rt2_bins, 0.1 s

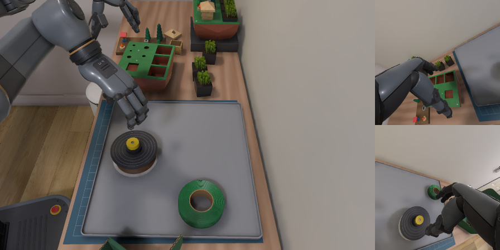R 555 -78 208, -1 0 -100, 65 -76 -1, 79, tips 17 -1 123, 28 94 124, 6 95 124, -17 94 121. L 571 197 251, 0 0 -100, -100 0 0, 96, tips 17 13 122, 29 -106 123, 6 -107 125, -18 -107 121. Camera 565 -545 670, 19 62 -76, 96 -28 2

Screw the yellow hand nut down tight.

1 128 128 128 128 128 128 46 128 128 128 128 128 128 128 128 128 128 128 128 128 128 128 128 128 128 0 128 128 128 128 128 128 128 128 128 128 128 128
